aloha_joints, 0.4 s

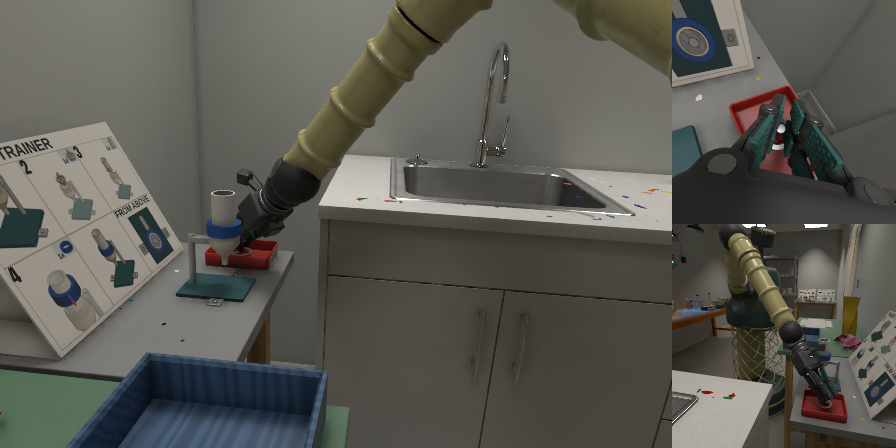R joints 124 28 6 88 15 14 141, 973 -469 56, 75 -9 -65, -12 -99 0, 11. Torso joints 581. Camera 215 172 404, 59 -74 -31, -77 -63 4
[2.172, 0.493, 0.104, 1.530, 0.270, 0.238, 2.456, 0.10, 0.581]

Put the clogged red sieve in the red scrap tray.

[2.171, 0.494, 0.105, 1.530, 0.270, 0.237, 2.455, 0.30, 0.581]
